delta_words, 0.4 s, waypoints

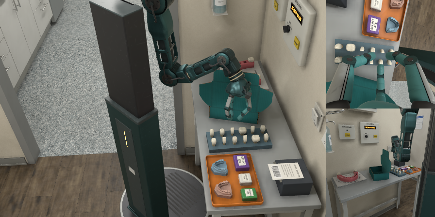R 221 961 1096, -15 93 -32, -95 -4 32, 29, tips 0 -23 152, 20 11 152, -20 11 152. Base. Camera 1135, -5 63 77, 100 7 0

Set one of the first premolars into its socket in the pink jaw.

R right 9 down 99 near 10 tipaway 19 tipright 9 open 1t500500499i500500500m500500500 B500500500
